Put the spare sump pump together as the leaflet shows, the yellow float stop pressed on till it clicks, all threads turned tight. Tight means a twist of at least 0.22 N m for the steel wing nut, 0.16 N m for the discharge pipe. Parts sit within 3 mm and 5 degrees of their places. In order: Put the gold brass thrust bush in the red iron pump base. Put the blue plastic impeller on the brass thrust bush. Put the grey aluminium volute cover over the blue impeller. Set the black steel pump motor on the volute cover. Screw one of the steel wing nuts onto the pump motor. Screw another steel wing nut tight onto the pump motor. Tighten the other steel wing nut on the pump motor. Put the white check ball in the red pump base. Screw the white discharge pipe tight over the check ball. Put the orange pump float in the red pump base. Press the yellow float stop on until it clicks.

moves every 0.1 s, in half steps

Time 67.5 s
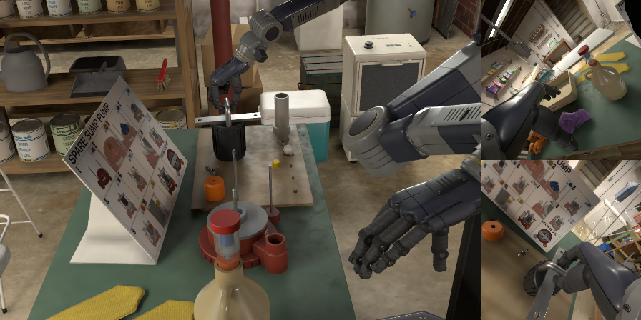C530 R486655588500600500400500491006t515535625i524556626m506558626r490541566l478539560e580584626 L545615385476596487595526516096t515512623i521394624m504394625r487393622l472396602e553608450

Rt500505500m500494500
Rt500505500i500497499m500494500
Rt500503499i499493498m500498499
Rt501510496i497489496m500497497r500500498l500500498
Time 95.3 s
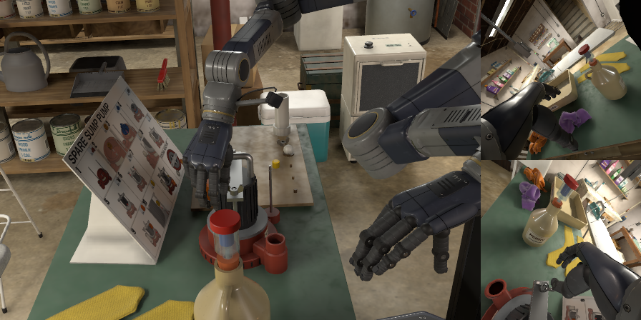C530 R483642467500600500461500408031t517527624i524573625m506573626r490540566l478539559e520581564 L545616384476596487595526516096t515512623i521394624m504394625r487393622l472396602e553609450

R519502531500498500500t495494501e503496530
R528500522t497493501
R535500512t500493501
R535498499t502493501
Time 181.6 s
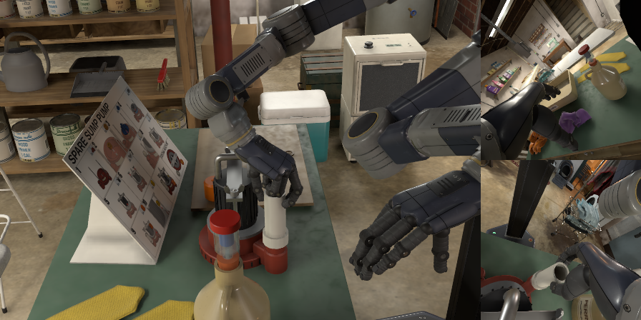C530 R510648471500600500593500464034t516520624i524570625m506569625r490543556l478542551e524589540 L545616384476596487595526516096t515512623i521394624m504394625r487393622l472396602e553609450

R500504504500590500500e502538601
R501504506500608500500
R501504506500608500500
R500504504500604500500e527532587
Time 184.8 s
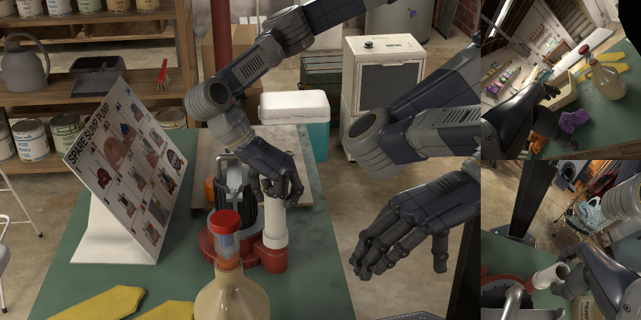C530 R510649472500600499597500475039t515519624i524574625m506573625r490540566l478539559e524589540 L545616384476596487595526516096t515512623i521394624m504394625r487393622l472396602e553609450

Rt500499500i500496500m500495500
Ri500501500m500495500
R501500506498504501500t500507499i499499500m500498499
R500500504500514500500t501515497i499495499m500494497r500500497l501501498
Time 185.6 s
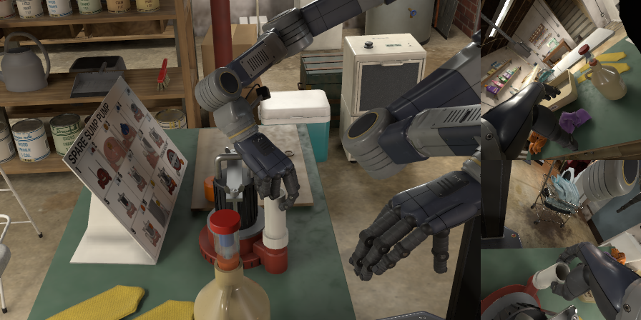C530 R510649472500600501570500429035t515521624i524572625m507571625r490540562l479540556e524594552 L545616384476596487595526516096t515512623i521394624m504394625r487393622l472396602e553609450

R500500504498606501500t502518496i499491498m499490497r500500497l500500498
R502500504500602500500t502519496i499490498m499489497r500500497l500500498
R501500502500598500500l500501498e535542559
R501500502501594502500r500501497l500501498
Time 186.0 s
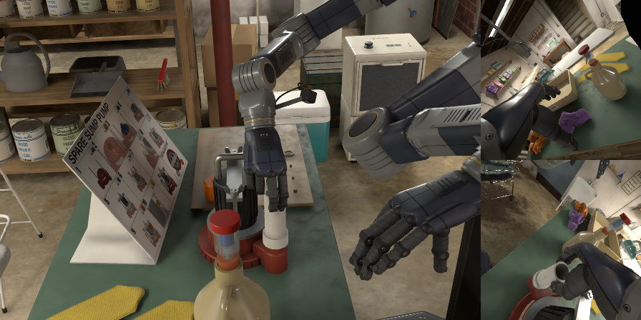C530 R510649472501600500502500400034t515522624i524572625m506571625r490540559l479541553e531602570 L545616385476596487595526516096t515512623i521394624m504394625r487393622l472396602e553609450

R501500502501590502500l500501498e534538519
R501500502500592500500
R501500502500596500500
R501500502501598502500r499501499l500501499
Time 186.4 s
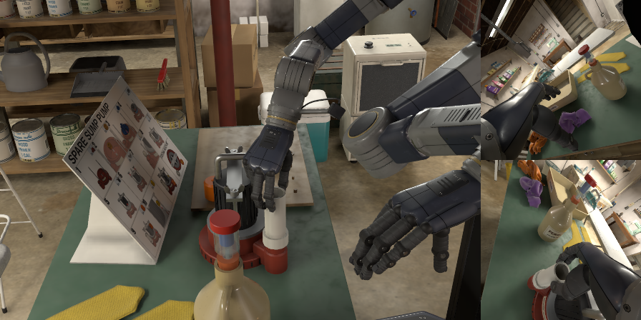C530 R510649472501600500437500422034t516522624i524572625m505571625r490541557l478541552e538611570 L545616385476596487595526516096t515512623i521394624m504394625r487393622l472396602e553609450

R501500502501602502500
R501500502501586502500e508518438
R501498502501546502500r500502499
hold
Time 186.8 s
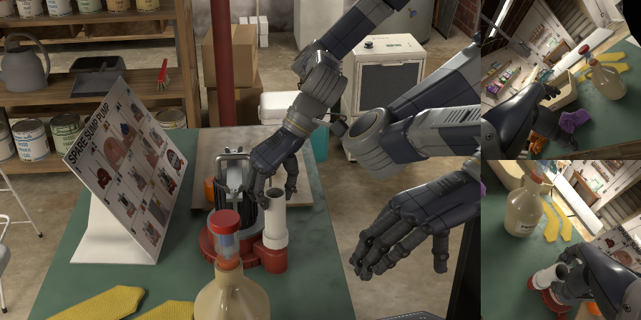C530 R510649472500600499408500461034t515521624i524571625m505570625r490543556l478542551e541616560 L545616384476596487595526516096t515512623i521394624m504394625r487393622l472396602e553609450

hold
R501500502t501516496i499493498m500492497
R501502502t500506499i500497499m500497499
R501500502t500499500i500501500m500501500r500499500
Rt500498500i500502500m500502500
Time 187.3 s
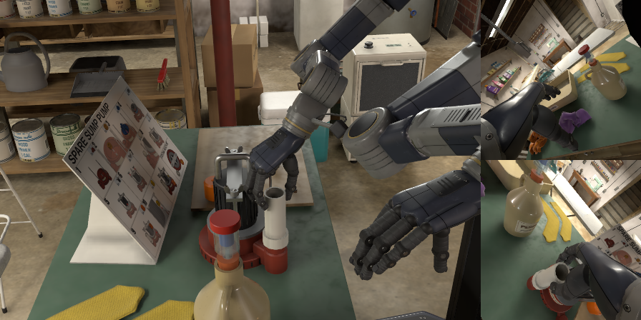C530 R510649472500600500408500461037t516519624i524572625m505571625r490543556l478542551e541616559 L545616384476596487595526516096t515512623i521394624m504394625r487393622l472396602e553609450

R502498504500490500500t500497500i500503500m500503500
R502498504500472500500t500497500i500504500m500504500
R501498502500438500500t500497500i500505500m500506500r500500503l500500502
R503500501500410500500i500503500r500499504l501498505e480470559
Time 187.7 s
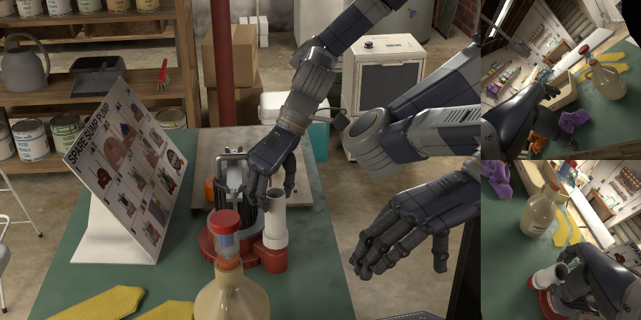C530 R510649472500600501426500433046t515516624i524577625m505577625r490542557l478542552e541615564 L545616384476596487595526516096t515512623i521394624m504394625r487393622l472396602e553609450

R501498502499402498500m501502500r500498507l501497505
R501498502499404498500l501498505
R503498501497408499500r500500504l500500503
R501498502497410499500r500500502l500500502
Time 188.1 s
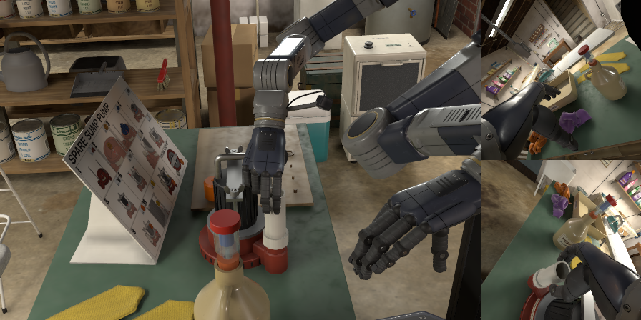C530 R510650472500600501487501401047t516515624i524577625m506577625r490541564l478540558e534606572 L545616385476596487595526516096t515512623i521394624m504394625r487393622l472396602e553609450

R500496500497410499500r500500502l500500502
R502496499497406499500r500500502
R504496500497402499500r500500502
R504498500499398498500
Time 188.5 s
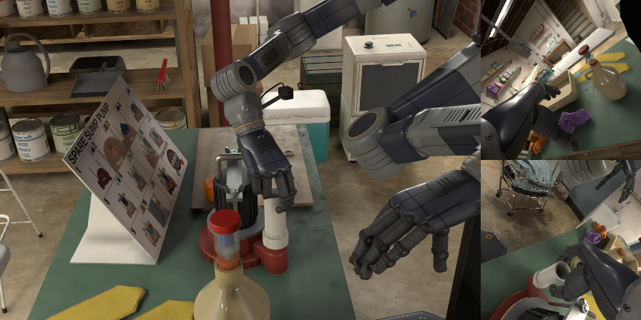C530 R510649472500600500556500417047t516515624i524577625m506577625r490541566l478540559e528599563 L545616385476596487595526516096t515512623i521394624m504394625r487393622l472396602e553609450

R504498500500396500500t499505500i500496500m500495500e474450395
R504498498498394501500
R503498501498404501500t500505500i500496500m500495500
R504498503500442500500t500504500i500496500m500501500
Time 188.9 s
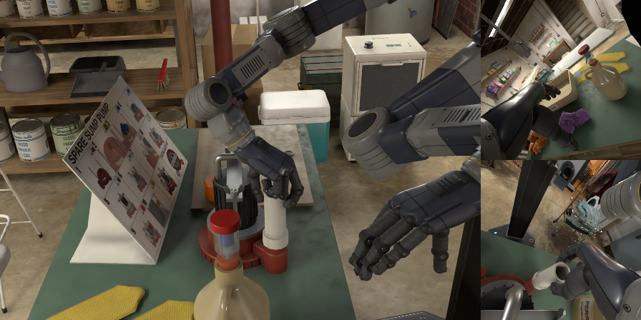C530 R510649472500600499597500474038t515519624i524573625m506573625r490540566l478540560e524589540 L545616384476596487595526516096t515512623i521394624m504394625r487393622l472396602e553609450

R502496504t500499500i500496500m500502500
R502498504i500496500
R502500504500504500500t500506499i499499500m500496499r500500499
R502502504500514500500t501515497i499495499m500492498r500500497l501500498
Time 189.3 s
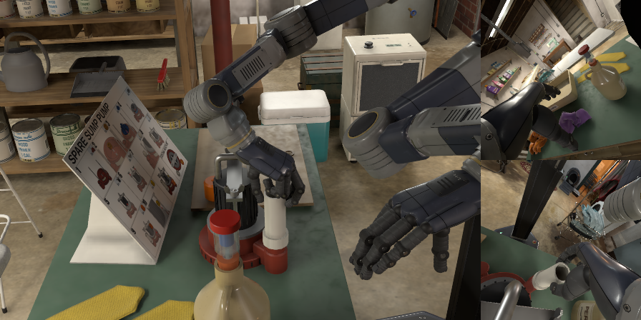C530 R510649472500600500597499475037t515520624i524572625m506573625r490540566l478540559e525588537 L545616385476596487595526516096t515512623i521394624m504394625r487393622l472396602e553609450

R501500502500530500500t502522495i499491498m499489497
R501500502501562502500t502521495i499490498m499490497r500500497l501500497e496524573
R502500504501592502500t501514497i499492498m500493498r500500497
R502500504498604501500t501515497m500493498r500500497l500500498
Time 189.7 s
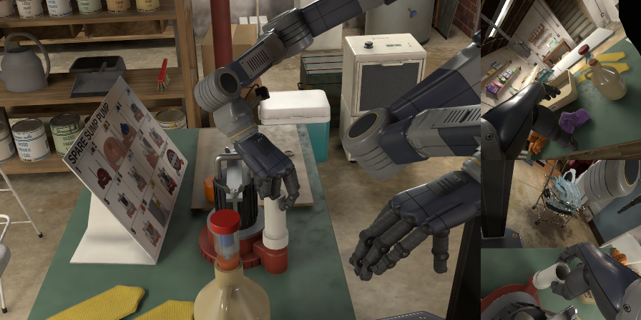C530 R510649472500600501571501430034t515522624i524571625m506572625r490540562l479540556e524594552 L545616384476596487595526516096t515512623i521394624m504394625r487393622l472396602e553609450

R499500503498606501500t502517496i499491498m500492498r500500497l500500498e526540599
R499500503500604500500t502520496i499490498m500490498r500500497l500500498
R501500502500598500500t502521495i498489498m500490497l500501498e537542558
R501500502500594500500t502520495r500501497l500501498
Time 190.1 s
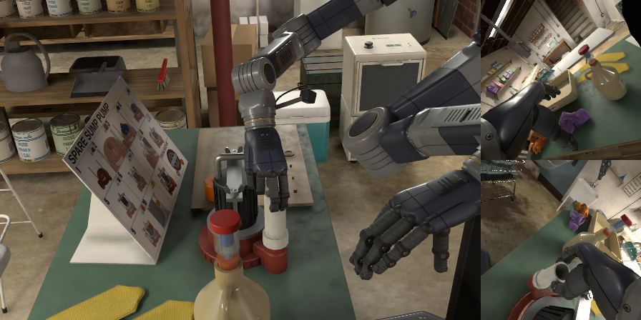C530 R510649472500600500504500400034t515522624i524571625m507572625r490540559l479540554e531603569 L545616385476596487595526516096t515512623i521394624m504394625r487393622l472396602e553609450

R501500502500592500500l500501498e534540519
R501500502500592500500
R501500502500594500500
R501500502501598502500r499501499l500501499
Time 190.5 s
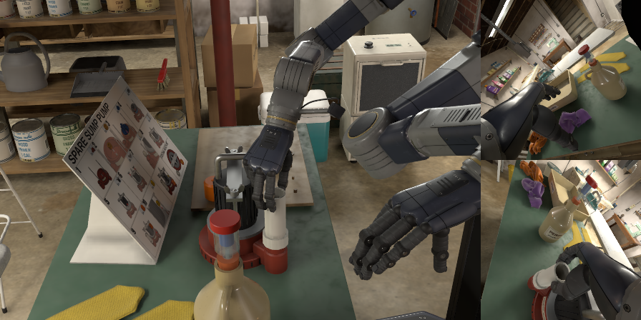C530 R510649472501600499439500421034t515522624i524571625m506571625r490541557l478541552e539612570 L545616385476596487595526516096t515512623i521394624m504394625r487393622l472396602e553609450

R499500503503602501500
R499500503501590502500t501512498i499493499m500494499r500501500
R499500503501550502500t500502500i500499500m500499500r501499500l500499500e501504462
Rt500499500i500501500m500501500r501499501l500499501
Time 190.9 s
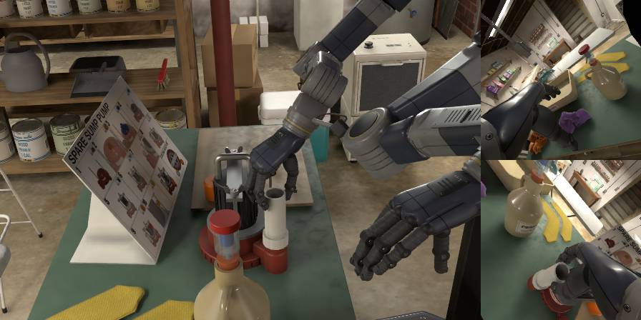C530 R510649472500600499408500461036t514520625i524571625m507572625r491541557l478541551e542617559 L545616384476596487595526516096t515512623i521394624m504394625r487393622l472396602e553609450

Rt500498500i500503500m500503500
R502500504500496500500t500498500i500504500m500504500
R501500502500486500500t500496500i500505500m500505500r500500501l501500501
R503498501500464500500r499500503l501499504
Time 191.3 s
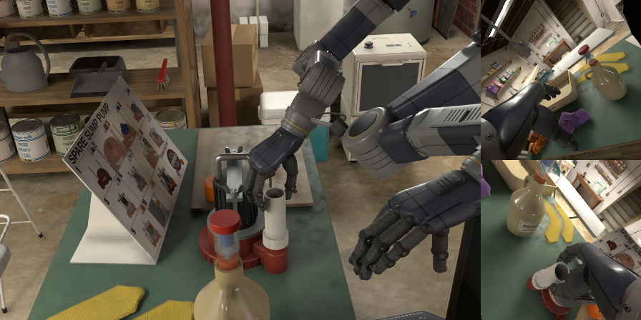C530 R510650472500600500411500454045t515517625i524576625m507576625r491541558l478541553e542617560 L545616385476596487595526516096t515512623i521394624m504394625r487393622l472396602e553609450

R503498501500428500500r499499503e487482551
R503500501500406500500r499499506
R500498504500402500500t501500500l500500503
R501498502499404498500r500500504l500500502
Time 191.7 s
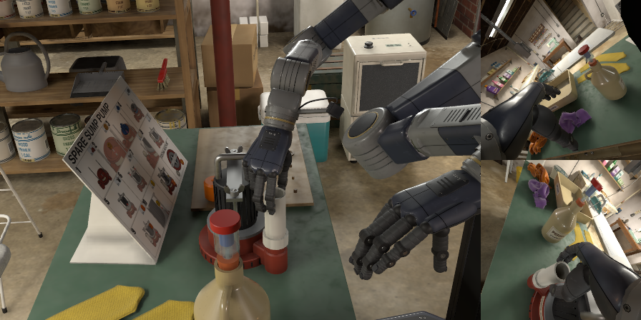C530 R510650472500600501460501408047t515515625i524578625m507578625r490540564l478540557e538611570 L545616385476596487595526516096t515512623i521394624m504394625r487393622l472396602e553609450

R501498502497408499500l500500502
R502498499497408499500r500500502
R502496499499404498500
R502496499497400499500l500499501
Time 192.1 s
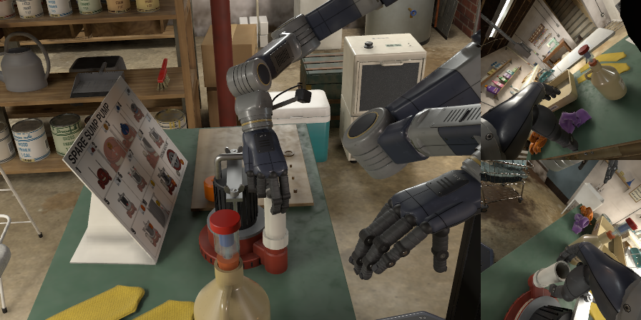C530 R510650472500600501529501404047t515515625i524578625m507578625r490540566l478540559e530602568 L545616385476596487595526516096t515512623i521394624m504394625r487393622l472396602e553609450

R504496498497398499500
R504498500499396498500t500501500i500499500e469452404
R504498500500394500500t500505500i500495500m500495500l501500500
R503498501498394501500
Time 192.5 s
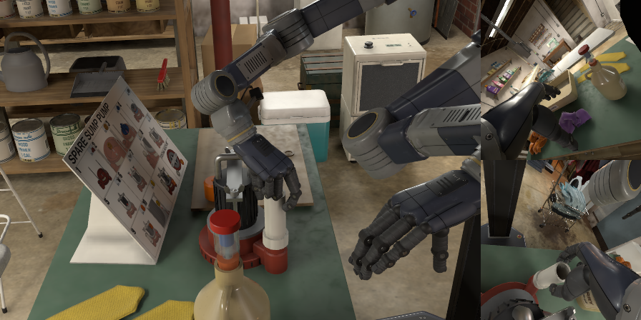C530 R510650472500600500588500453042t515518625i524575625m507575625r490540566l479539559e524593549 L545616385476596487595526516096t515512623i521394624m504394625r487393622l472396602e553609450

R504496500497420499500t500505500i500495500m500495500
R503496501500464500500t500505500i500495500m500498500
Rt499500500i500495500m500501500
Rt499504499i499498500m500498500
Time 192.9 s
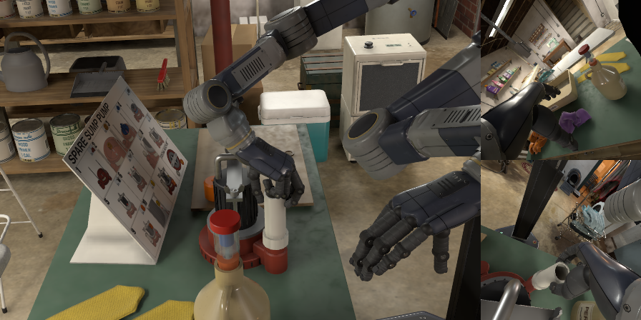C530 R510649472500600500597500478038t516519625i524572626m506573625r490540566l479539559e525589536 L545616384476596487595526516096t515512623i521394624m504394625r487393622l472396602e553609450

R502500504500508500500t500513497i499494498m500494498r500501498l500500498
R502500504500518500500t501521495i499490497m499490497r500500497
R502500504501546502500t502522494i499489497m499490497l501500497e495516554
R502500504501580502500i499489497m499490497r500500497
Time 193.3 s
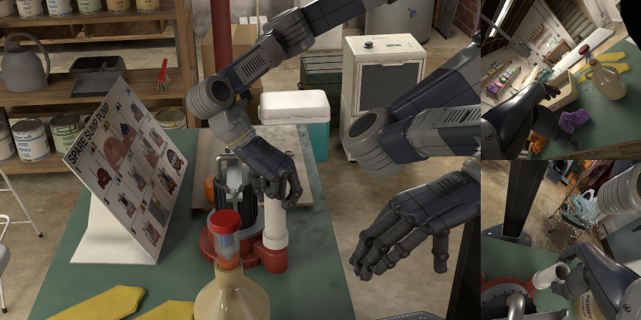C530 R510649472500600501589501453034t515522624i524571625m506571625r490540563l479539557e524591543 L545616384476596487595526516096t515512623i521394624m504394625r487393622l472396602e553609450

R502500504500600500500t503521495r500500497l501501498
R500500504500606500500i498488498r500500497l500500498e522544605
R499500503500604500500r500500497l500500498
R501500502500600500500e538546568
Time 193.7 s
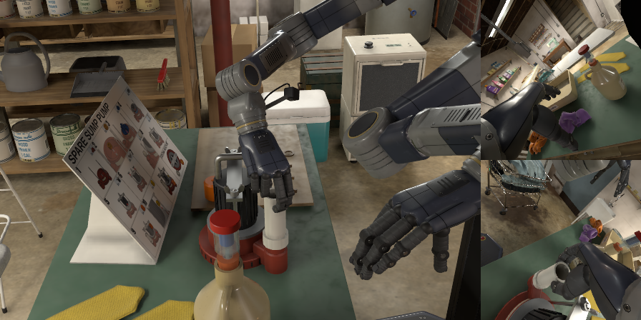C530 R510649472500600500531500405034t515522624i524571626m506571625r490540560l479540554e528600564 L545616385476596487595526516096t515512623i521394624m504394625r487393622l472396602e553609450

R501500502501598502500r500501497l500501498
R501500502501596502500e539542530
R501500502500594500500
R501500502500594500500i498488497r500501498l500501498
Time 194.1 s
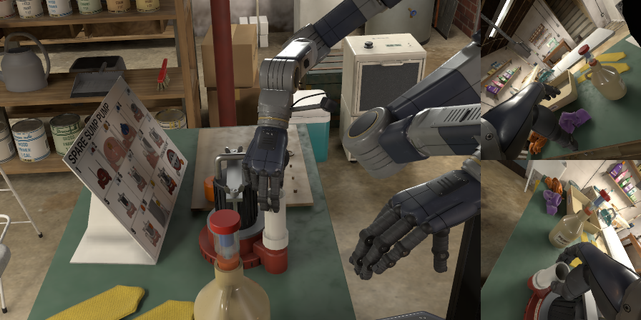C530 R510650472501600500461500408034t515522624i524571626m506571625r490540558l479541552e537610571 L545616385476596487595526516096t515512623i521394624m504394625r487393622l472396602e553609450

R501500502501596502500
R501500502501602502500
R499500503500602500500r500502499e512522434
R499500503501568502500
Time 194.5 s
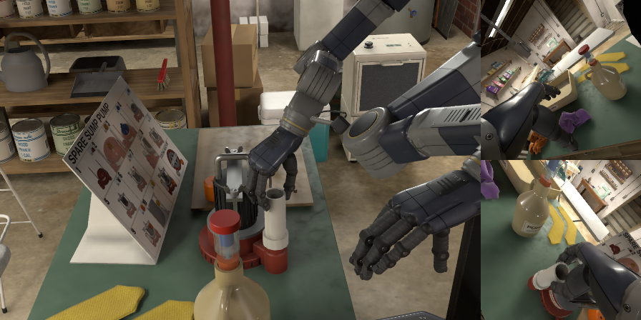C530 R510650472500600499410500456034t515521624i523571625m505571625r490542556l478541551e543618562 L545616384476596487595526516096t515512623i521394624m504394625r487393622l472396602e553609450

R499498503503526501500
hold
hold
R502500504t501512498i499494499m500495499
Rt500501500i500499500m500499500
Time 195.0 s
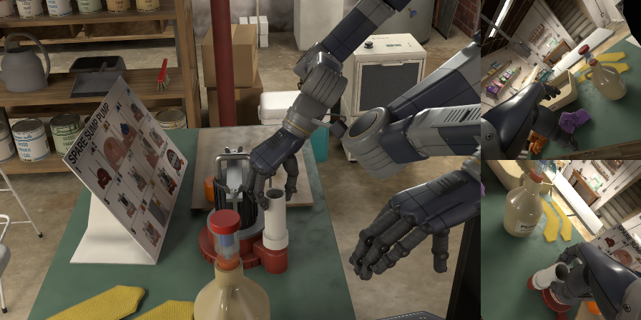C530 R510650472500600499408500461035t516521624i523571625m505571625r490543556l478541551e543618559 L545616385476596487595526516096t515512623i521394624m504394625r487393622l472396602e553609450

Rt500499500i500501500m500501500
R501500502500498500500t500498500i500503500m500503500
R501500502500488500500t500497500i500504500m500504500
R502500504500472500500t500496500i500506500m500505500r500499502l500499501
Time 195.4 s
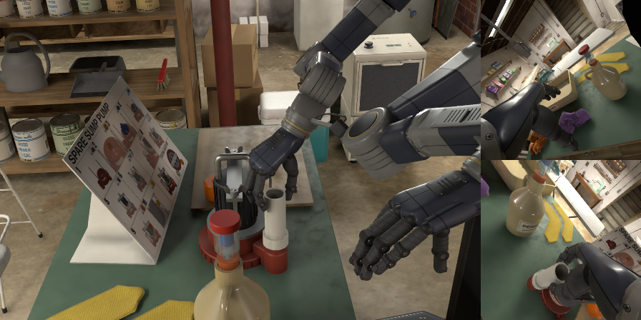C530 R510650472500600500411500455042t516517625i524575626m505574625r490543556l478541551e543617560 L545616384476596487595526516096t515512623i521394624m504394625r487393622l472396602e553609450

R501498502500440500500t499497500i500504500r500499504l500499503
R501498502500410500500m501502500l501498506e481472556
R501498502500402500500m501501500r500499506
R502498504499404498500t500501500
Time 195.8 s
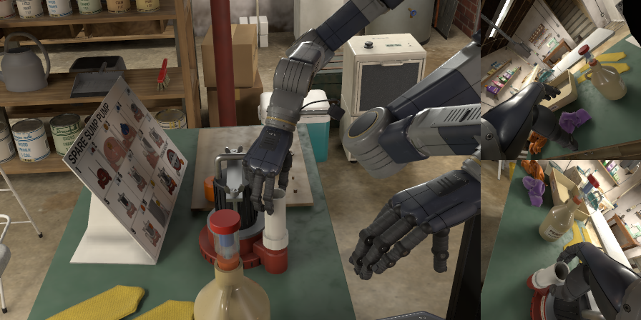C530 R510650472500600501455501411047t515515625i524578626m506577625r491541562l479539556e539612569 L545616385476596487595526516096t515512623i521394624m504394625r487393622l472396602e553609450

R503498501497406499500r499500503l500500503
R502498499497408499500r499500502l500500502
R502498499497406499500r500500502l500500502
R502496499497402499500
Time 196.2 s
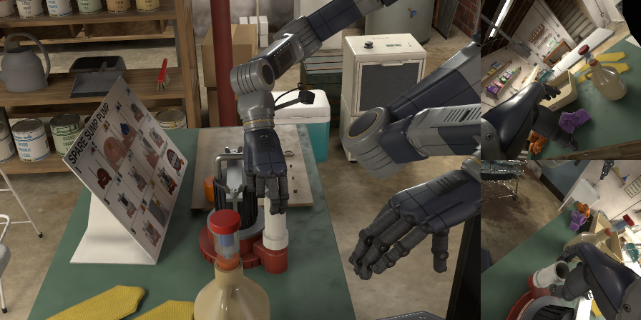C530 R510650472500600501523501403046t515516625i524578626m506577625r490541565l479539559e532604569 L545616385476596487595526516096t515512623i521394624m504394625r487393622l472396602e553609450

R504496498499398498500
R504496500499394498500r500499501
R504498500497394499500t500505500i500494500m500496501e474448395
R503498501498394501500
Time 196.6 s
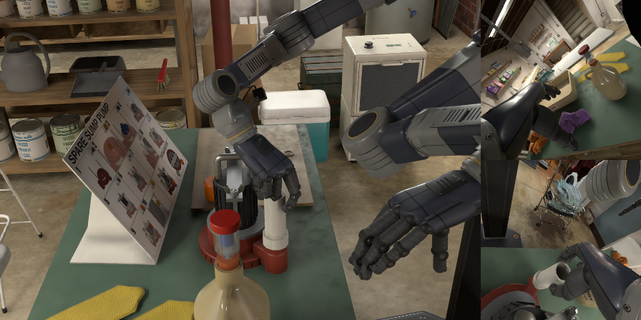C530 R510650472500600500586500448042t515518625i524575626m506576626r490540566l479539559e525595550 L545616385476596487595526516096t515512623i521394624m504394625r487393622l472396602e553609450

R503496501500410500500t500505500i500494500m500495500
R503496501500452500500t500505500i500499500m500494500
Rt499500500m500494500
R503500505501498502500t499501500i500498500m500499500
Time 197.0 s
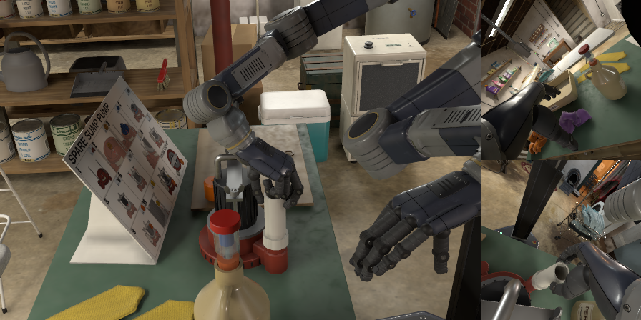C530 R510649472500600500597499477038t515519625i524573626m506571626r490540566l479539559e525589536 L545616384476596487595526516096t515512623i521394624m504394625r487393622l472396602e553609450

R503500505501504502500t500508498i500494499m500497498r500500499
R502500504500516500500t501518496i499490498m500493497r500500497l500500498
R501500502500536500500t502524494i499488497m500489496l501500497
R502500504500570500500r500500497e496530580
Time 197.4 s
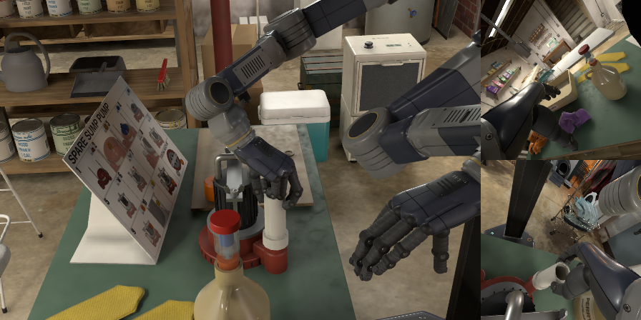C530 R510650472500600500591500458035t515521624i524571625m507571625r490540563l479539557e525591541 L545616384476596487595526516096t515512623i521394624m504394625r487393622l472396602e553609450

R500500504501596502500i498488497m499489496r500500497l501501497
R500500504500606500500t503523494r500500497
R500500504498606501500r500500497l500500498
R502500504498602501500r500500497l500500498
